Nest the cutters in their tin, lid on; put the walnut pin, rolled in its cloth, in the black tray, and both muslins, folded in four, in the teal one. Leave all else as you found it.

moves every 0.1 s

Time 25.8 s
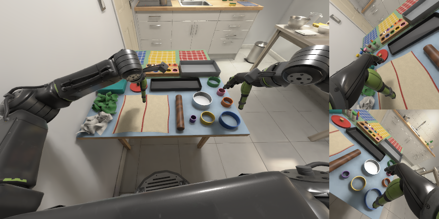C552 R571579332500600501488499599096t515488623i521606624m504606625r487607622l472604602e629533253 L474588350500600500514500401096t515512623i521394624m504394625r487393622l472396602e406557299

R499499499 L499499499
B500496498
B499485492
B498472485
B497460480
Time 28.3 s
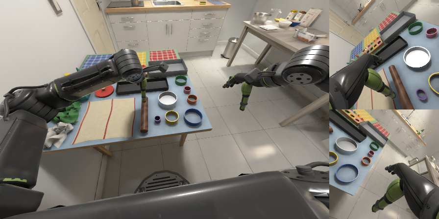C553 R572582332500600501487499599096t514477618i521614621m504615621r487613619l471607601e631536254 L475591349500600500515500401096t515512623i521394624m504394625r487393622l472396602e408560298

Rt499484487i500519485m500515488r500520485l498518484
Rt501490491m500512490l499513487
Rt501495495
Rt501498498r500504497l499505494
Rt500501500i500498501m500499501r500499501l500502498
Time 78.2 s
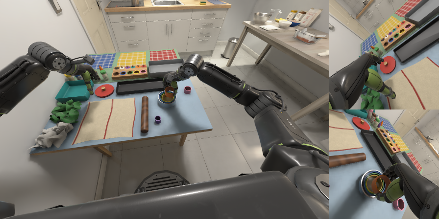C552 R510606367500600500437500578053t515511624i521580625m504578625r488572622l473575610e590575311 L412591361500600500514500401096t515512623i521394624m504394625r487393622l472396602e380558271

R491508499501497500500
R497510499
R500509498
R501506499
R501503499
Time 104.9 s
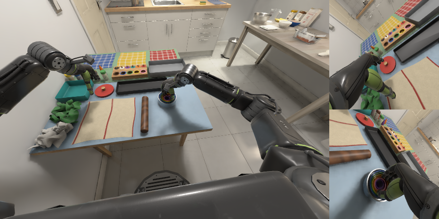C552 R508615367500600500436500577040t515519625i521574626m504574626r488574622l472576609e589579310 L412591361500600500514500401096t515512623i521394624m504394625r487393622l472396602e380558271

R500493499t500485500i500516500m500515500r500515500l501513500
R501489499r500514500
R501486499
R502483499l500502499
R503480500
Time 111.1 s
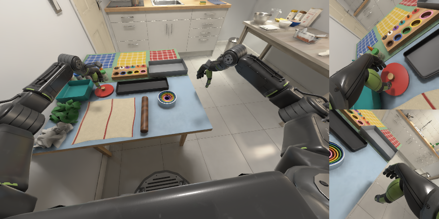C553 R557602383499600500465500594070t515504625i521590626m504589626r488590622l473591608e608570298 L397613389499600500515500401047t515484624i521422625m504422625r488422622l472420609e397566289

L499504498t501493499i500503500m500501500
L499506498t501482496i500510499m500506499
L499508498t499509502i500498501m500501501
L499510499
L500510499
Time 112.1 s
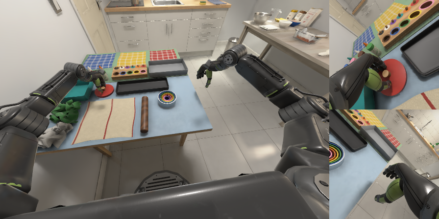C553 R557602383499600500465500594070t515504625i521590626m504589626r488590622l473591608e608570298 L397622389499600500514500401040t515481624i521426625m504425625r488425622l472423609e397569289

L500500499500500499500
L500499499
hold
hold
Lt500495500i500505500m500505500r500505500l500505500
hold
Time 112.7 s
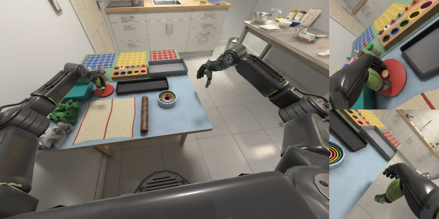C553 R557602383499600500465500594070t515504625i521590626m504589626r488590622l473591608e608570298 L397623389500600500514500401040t515481624i521426625m504426625r488425622l472423609e398570289

Lt500495500i500505500m500505500r500505500l500505500
Lt500496500i500505500m500505500r500505500l500505500
Lt500496500i500505500m500505500r500505500l500505500
Lt500496500i500505500m500505500r500505500l500505500
Lt500496500i500506500m500505500r500505500l500505500
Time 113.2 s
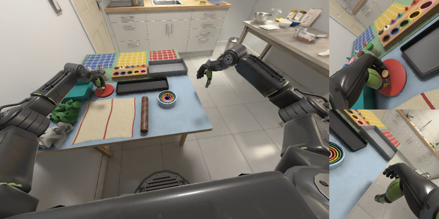C553 R557602383499600500465500594070t515504625i521590626m504589626r488590622l473591608e608570298 L397623389500600500514500401023t515473624i521435626m504435625r488435622l472433609e398570289

Lt500496500i500506500m500505500r500505500l500505500
Lt499500500i500501500m500505500r500505500l500505500
Lm500505500r500505500l501505500
Lt500494498i500506498m500501499r500506500l501506500
Lt502485496i500510497m500501498
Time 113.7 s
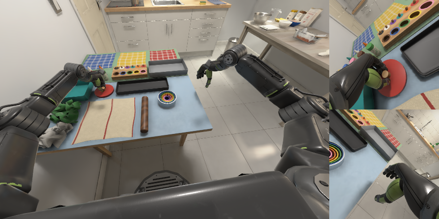C553 R557602383499600500465500594070t515504625i521590626m504589626r488590622l473591608e608570298 L397623389500600500515500401018t515472625i521437626m504441625r488443622l473441609e398570289

Lt502482495i499511497m500502498
Lt502484496
Li499511497
hold
hold
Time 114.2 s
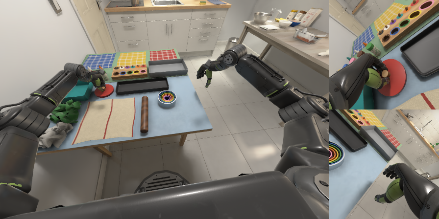C553 R557602383499600500465500594070t515504625i521590626m504589626r488590622l473591608e608570298 L397623389500600500514500401016t515470624i521437626m504441624r488445622l473443609e398570289

hold
hold
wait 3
L500496499
L500492499
L500487498
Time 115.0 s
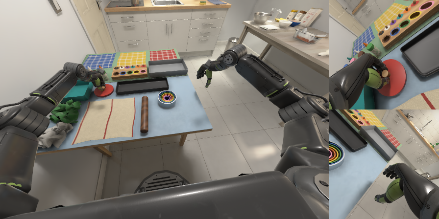C553 R557602383499600500465500594070t515504625i521590626m504589626r488590622l473591608e608570298 L397622389500600500514500401016t514470624i521437626m504441624r488445622l473443609e398569289

L500483498
L500478498
L501475497t504484495i499514495
L503472497t504482494i499515495m500503499
L507472497t504480493i499516495m500504499
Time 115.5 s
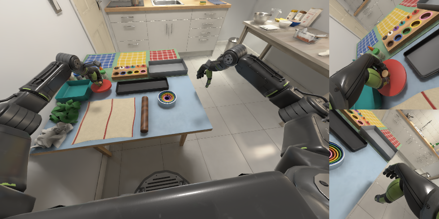C553 R557602383499600500465500594070t515504625i521590626m504589626r488590622l473591608e608570298 L397612388500600500515500401016t515469624i521437626m504441624r488445622l473443609e395565288

L514477495500502500500
L520484494500504500500i498516494
L526491493500505500500i498517494
L531495493500505500500
L533498493500505500500e502501501
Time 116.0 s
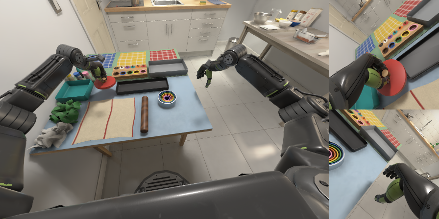C553 R557602383499600500465500594070t515504625i521590626m504589626r488590622l473591608e608570298 L410603386500600500508500400015t516468624i521437626m504441625r488445622l473443609e394563287

L534499492500505500500e502499502
L534499492500505500500
L534499492500506500500
L534499492500506500500
L534499492500505499500
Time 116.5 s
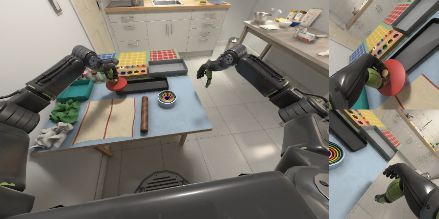C553 R557602383499600500465500594070t515504625i521590626m504589626r488590622l473591608e608570298 L427603383500600500499500400015t516468624i521437626m504441625r488445622l473443609e396564289

L534499492500505499500
L533499492500505500500
L534498493500506500500
L534498493500506500500
L533499492500505500500t502482494i499518494e511498508
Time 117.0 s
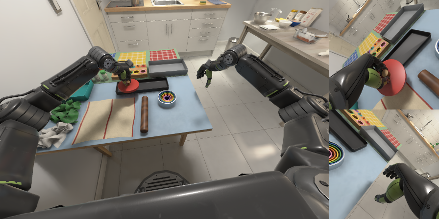C553 R557602383499600500465500594070t515504625i521590626m504589626r488590622l473591608e608570298 L447603379500600500487500401015t516468624i521437626m504441625r488445622l473443609e401565292

L533499492500505500500
L533498492500505500500
L534499492500505500500
L534499493500506500500
L533498493500506499500
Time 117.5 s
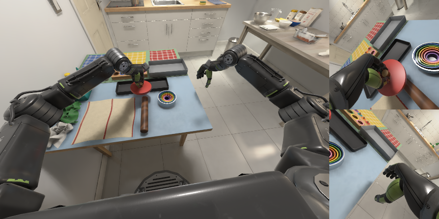C553 R557602383499600500465500594070t515504625i521590626m504589626r488590622l473591608e608570298 L466603375500600500477500403015t515468624i521437626m504441625r488445622l473443609e408565297

L533498492500505499500
L533499492500505500500
L533499492500505500500
L533498492500505500500e519497508
L533498492500505500500
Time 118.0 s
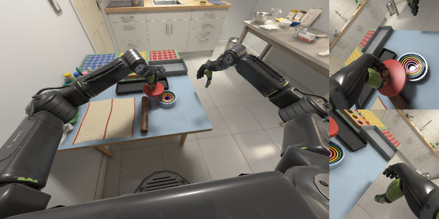C553 R557602383499600500465500594070t515504625i521590626m504589626r488590622l473591608e608570298 L483603372500600500469500405015t515468624i521437626m504441625r488445622l473443609e418565301

L533498493501505500500
L533499493501506499500
L532500493500505499500
L523505494500504500500
L514510496
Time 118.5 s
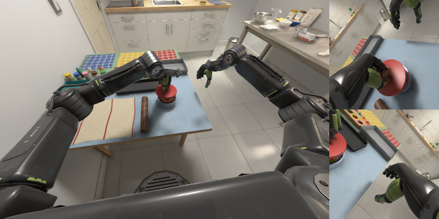C553 R557602383499600500465500594070t515504625i521590626m504589626r488590622l473591608e608570298 L502604368500600500459500409015t515468624i521437626m504441625r488445622l473443609e428566304

L506513497
L501513498
L499510499
L499506499
hold
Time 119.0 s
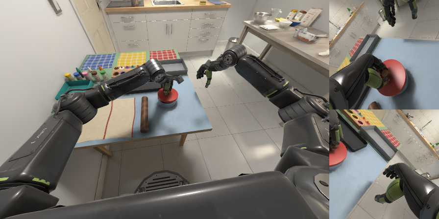C553 R557602383499600500465500594070t515504625i521590626m504589626r488590622l473591608e608570298 L504611368500600500459500409015t515468624i521437626m504441625r488445622l473443609e430570304

L499500499
hold
hold
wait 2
L498498499t501482494i499519493m501502499
hold
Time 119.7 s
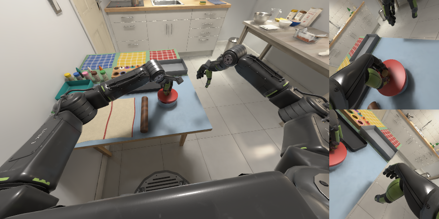C553 R557602383499600500465500594070t515504625i521590626m504589626r488590622l473591608e608570298 L504611368500600500459500409015t515468624i521437626m504441625r488445622l473443609e430570304

hold
hold
L499498498
hold
hold
L499499499501500499500
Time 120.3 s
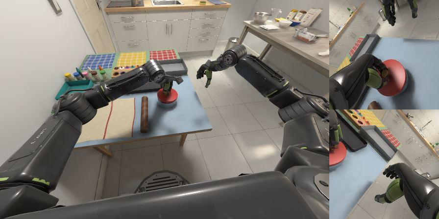C553 R557602383499600500465500594070t515504625i521590626m504589626r488590622l473591608e608570298 L504611368500600500459500409015t514468624i521437626m504441625r488445622l473443609e429570304

L498500499t504482494m500503499
L498500499501501498500
L498499499
L497500499501500498500
L497500498502499498500
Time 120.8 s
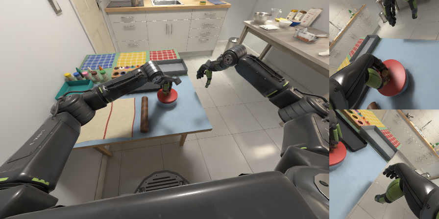C553 R557602383499600500465500594070t515504625i521590626m504589626r488590622l473591608e608570298 L503611368503600502458503409015t515469624i521437626m504441625r488445622l473443609e427571303

L497500498502500498500
L498501498e496500499
L498502499501500499500e498500500
L499503499e499501499
L499504499
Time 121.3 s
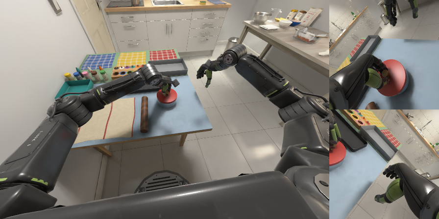C553 R557602383499600500465500594070t515504625i521590626m504589626r488590622l473591608e608570298 L502613368505600504458506409015t515469624i521437626m504441625r488445622l473443609e425572302

L499504499
L499504499
L499503499
L499503499
L499502499
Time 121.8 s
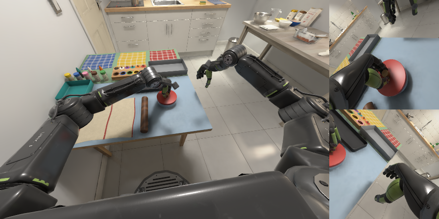C553 R557602383499600500465500594070t515504625i521590626m504589626r488590622l473591608e608570298 L502616368505600504458506409015t515469624i521437626m504441625r488445622l473443609e425574302

L500501499
L500501499
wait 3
L499503499
L499506499
L499507498
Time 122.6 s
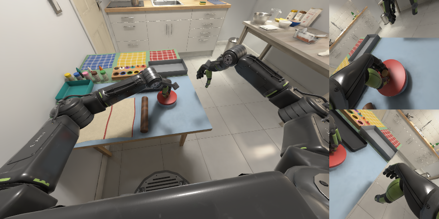C553 R557602383499600500465500594070t515504625i521590626m504589626r488590622l473591608e608570299 L503616368505600505458507409015t515468624i521437626m504441625r488445622l473443609e426574302

L499509498
hold
L499510498
L499511499t504483495i499520492
Lt502480493i499515495m500504498
L498511498
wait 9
L499512499
L499514499
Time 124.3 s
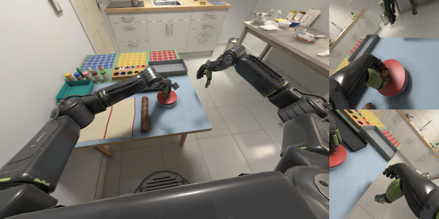C552 R556604385499600500466500594070t515504625i521590626m504589626r488590622l473591608e605572300 L501618371505600505457506410014t514468623i521437626m503441624r488445622l473443609e424576305

L499517499
L499518499
L499519499
L499520499
hold
L498521499
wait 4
L499521499
hold
hold
L498521499
L498521499499499501500
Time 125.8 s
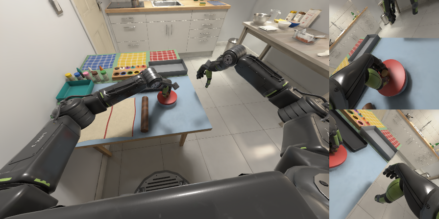C552 R556604385499600500466499594070t515504625i521590626m504589626r488590622l473591608e606572301 L501619371506600505457507410014t514468623i521437626m503441624r488445622l473443609e424577305

L498520499
hold
L498519499
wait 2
L499500501500500500500
hold
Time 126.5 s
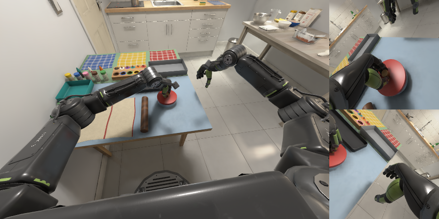C552 R556604385499600500466500594070t515504625i521590626m504589626r488590622l473591608e605572300 L501618371505600504458505409015t514468623i521437626m503441624r488445622l473443609e424576305

L500501501
hold
hold
L499498499
hold
hold
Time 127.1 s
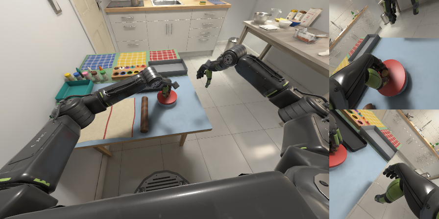C553 R557602383499600500465500594070t515504625i521590626m504589626r488590622l473591608e608570298 L503616369505600504459506409015t514468623i521437626m503441624r488445622l473443609e426574302

hold
L499500498t503484495i500512496m501503499
L499508497t501494499i500505499m500501500
L498517496499500501500t500501500i500499500m500499500r500499500l500499500
L497519496t500503500i499497500m500497500r500497500l500497500
Lt500507500i499496499m500496499r500494500l500494500
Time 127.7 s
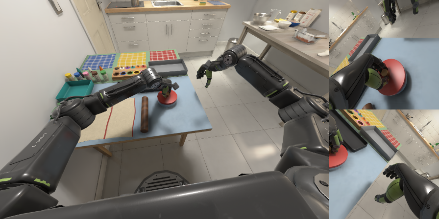C552 R556604384499600500466499594070t515504625i521590626m504589626r488590622l473591608e606572300 L501619371506600505458507410016t514467622i521434626m503438625r488444622l473442609e424577305

Lt501517502i499488499m500487500r500485500l499483500
Lt501520502i499488499m501485500l500485500
Lt502522503i500487499m501485500r500489500l500487500
Lt502525504m501490501r500493500
Lt502526504i500499500
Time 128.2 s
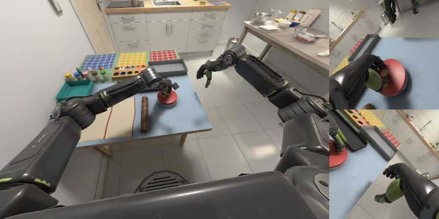C553 R557602383499600500465500594070t515504625i521590626m504589626r488590622l473591608e608570299 L503617370506600505459506409034t515470621i521421624m504422624r488428622l472424609e427575302

Lt501510504m500498501r500499500l500501500
Lt501498502i500507501m500503500
Lt501490499i500510499m500506499
Lt502488498i500510499m500508499
Lt502492499i500506499r500502500l500501500
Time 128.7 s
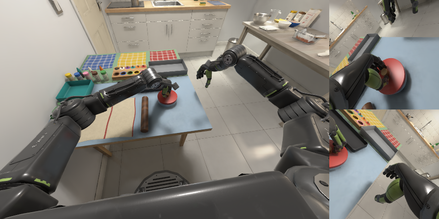C552 R555604385499600500466499594070t515504625i521590626m504589626r488590622l473591608e606572301 L501619371505600504458506410023t515465621i521429624m504425624r488426622l472425609e424577305

Lt501498501i500502500m500503501r500503500l500503500
Lt501502502i500500501m500500501
Lt501505502i500498500
L499515499t501507503i500497501m500498501
Lt500508503i500496501
Lt500509503i500496501
hold
Lt500509503m500497501
Lt500510503
L498513498498500501500
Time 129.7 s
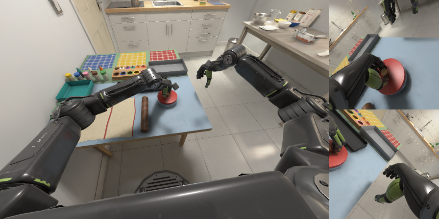C552 R556604385499600500466500594070t515504625i521590626m504589626r488590622l473591608e606572301 L501619371506600505458507410022t515465621i521429625m504427624r488429622l472427609e424577305

L498509498i500496500
L498505498498500501500
L498501498
L498495498
L498489498t500512503i500499501r500496500l500496500
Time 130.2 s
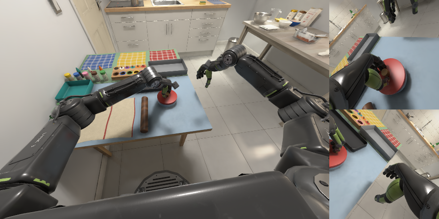C553 R557602383499600500465500594070t515504625i521590626m504589626r488590622l473591608e608570298 L502617368505600502458504409030t515470622i521425625m504425625r488429622l472427609e426574302

L499484498t500509501i500501500m500501500
L499482498i500501500
L499488499
hold
L500499499
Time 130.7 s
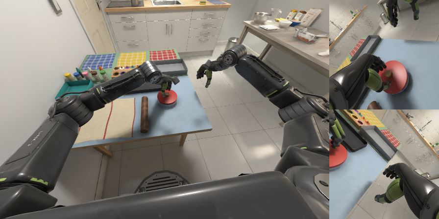C553 R557602383499600500465500594070t515504625i521590626m504589626r488590622l473591608e608570298 L502610368505600503458504409040t515481624i521425625m504426625r488425622l472424609e426572302

hold
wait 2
L498497498t500511500i500489500m500488500r500488500l500489500
L497494497t500514500i500487500m500486500r500486500l501488500
L496489497
L496486495
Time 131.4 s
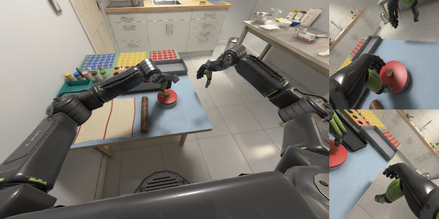C553 R557602383499600500465500594070t515504625i521590626m504589626r488590622l473591608e608570298 L501607367505600502459504409066t514494624i521413625m504413625r488412622l473412609e425571302

L494486493500502500500l500498499
L492487492500505500500
L489491490500509500500e485493497
L486496488500513501500e482496495
L485499486500514501500
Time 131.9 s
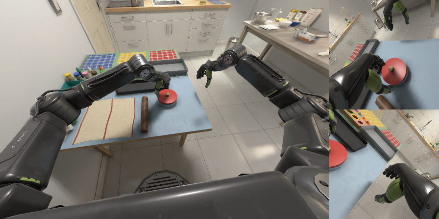C553 R557602383499600500465500594070t515504625i521590626m504589626r488590622l473591608e608570298 L496603362504600502445504417068t515495624i521412625m504412625r488412622l473410608e418568301

L485499486500514500500
L485499487500515500500
L486499487500515501500
L486499487500515501500
L486499487500514500500
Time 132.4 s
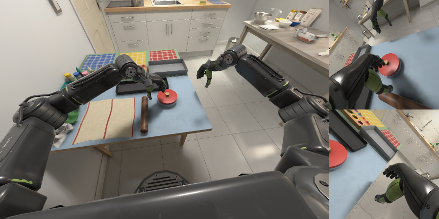C553 R557602383499600500465500594070t515504625i521590626m504589626r488590622l473591608e608570298 L488603355503600501424503435068t515495624i521412625m504412625r488412622l473410608e409569296

L485499487500514500500
L485499487500515501500
L485499487500515501500
L485499486500514501500
L486499486500514501500
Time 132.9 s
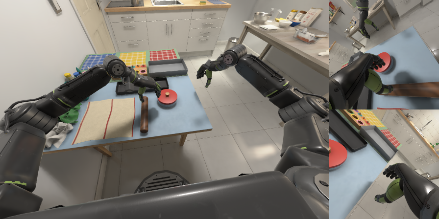C553 R557602383499600500465500594070t515504625i521590626m504589626r488590622l473591608e608570298 L481603348502600501409502458068t515495624i521412625m504412625r488412622l473410608e402570292

L485499487499515501500
L485499487499515500500
L485499487500514500500e493499495
L486500487500514501500e493498495
L487502489500514501500e495500496
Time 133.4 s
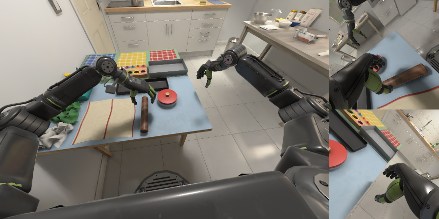C553 R557602383499600500465500594070t515504625i521590626m504589626r488590622l473591608e608570298 L474603342501600500402501482068t515495624i521412625m504412625r488412622l473410608e398570289

L490508492500510501500
L495513495
L498515497500501500500
L499513498
L499510499
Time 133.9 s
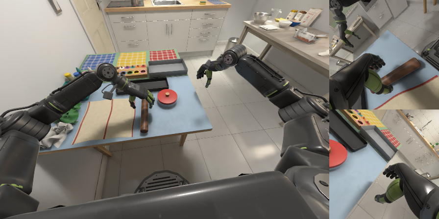C553 R557602383499600500465500594070t515504625i521590626m504589626r488590622l473591608e608570298 L471610340500600500400500491068t515495624i521412625m504412625r488412622l473410608e397573287

L499506499
L500503499
hold
L499499499
hold
L499499499
L500501499
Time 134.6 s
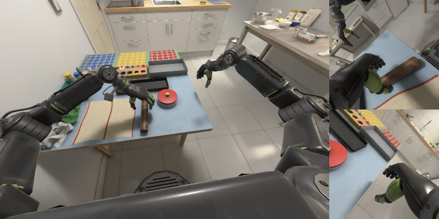C553 R557602383499600500465500594070t515504625i521590626m504589626r488590622l473591608e608570298 L471612340500600500400500491068t515495624i521412625m504412625r488412622l473410608e397574287

L500503499
L499506499
L499508499
L499511499
L500514499
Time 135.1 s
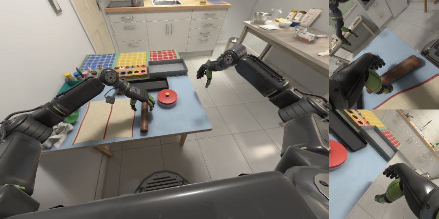C553 R557602383499600500465500594070t515504625i521590626m504589626r488590622l473591608e608570298 L471616340500600500400500491068t515495624i521412625m504412625r488412622l473410608e397576286

L500515499
L500515499
L500512499
L500509499
L500506499
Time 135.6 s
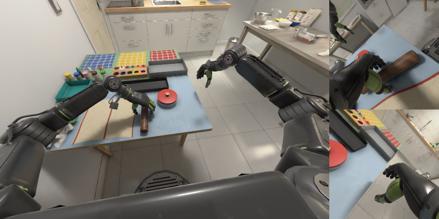C553 R557602383499600500465500594070t515504625i521590626m504589626r488590622l473591608e608570298 L471623340500600500400500491068t515495624i521412625m504412625r488412622l473410608e398580285

L499504499
hold
hold
L500499499
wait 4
L500499499
hold
hold
hold
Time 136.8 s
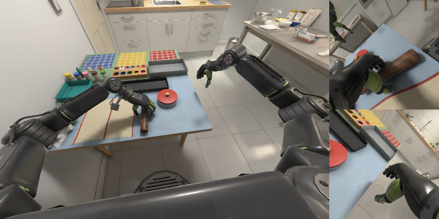C553 R557602383499600500465500594070t515504625i521590626m504589626r488590622l473591608e608570298 L471625340500600500400500491068t515495624i521412625m504412625r488412622l473410608e398580285

Lt500487500i500513500m500512500r500512500l500514501
hold
Lt500488500i500513500m500512500r500512500l500512500
Lt500490500i500512500m500512500r500512500l500510500
Lt500491500i500511500m500511500r500512500l500510500
